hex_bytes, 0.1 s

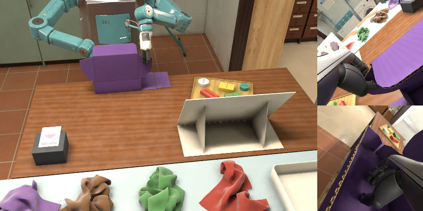R -245 1008 1438, 1 100 0, 99 -1 -12, 31, tips 15 23 124, 21 69 125, 4 69 125. L -67 846 1366, 0 100 -1, -17 1 99, 0, tips 14 -38 123, 20 -50 125, 4 -51 125. Base. Camera 1866, 0 63 77, 100 0 0

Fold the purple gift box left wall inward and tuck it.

7FF7FF805800800800AE0800800800800800800800800800800800800800800800FFF7ED89A84080379A8337FA7C6820800800800
